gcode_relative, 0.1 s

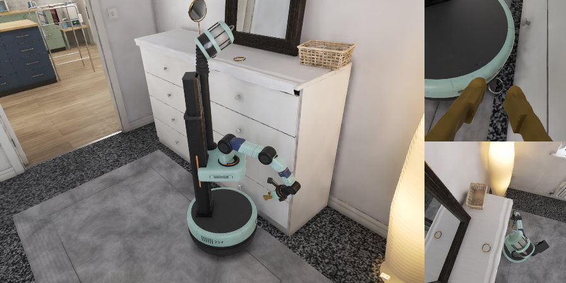R 273 -49 363, -50 51 -71, 71 70 0, 22. Camera 175 -1303 1495, -13 84 -52, 99 10 -7

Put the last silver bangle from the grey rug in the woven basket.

G91 G1 X-0.3 Y0.2 Z-10.5
